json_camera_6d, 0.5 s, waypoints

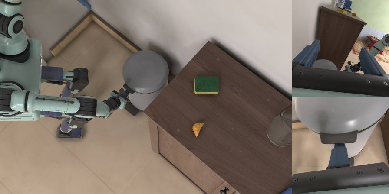R -99 -24 2062, 45 -39 80, 83 51 -22, 0. L -219 -440 1741, 72 67 -20, -69 64 -35, 94. Camera 2263, -4 -33 -94
{"right": {"position": [-0.099, -0.024, 2.062], "rotation": [0.324, -0.765, -0.557, 0.831, 0.511, -0.219], "gripper": 0.000}, "left": {"position": [-0.219, -0.440, 1.741], "rotation": [0.107, -0.383, -0.918, -0.688, 0.638, -0.346], "gripper": 0.094}}

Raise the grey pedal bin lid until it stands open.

{"right": {"position": [-0.085, -0.072, 1.988], "rotation": [0.331, -0.763, -0.555, 0.826, 0.518, -0.221], "gripper": 0.000}, "left": {"position": [-0.219, -0.440, 1.741], "rotation": [0.107, -0.383, -0.918, -0.688, 0.638, -0.346], "gripper": 0.094}}
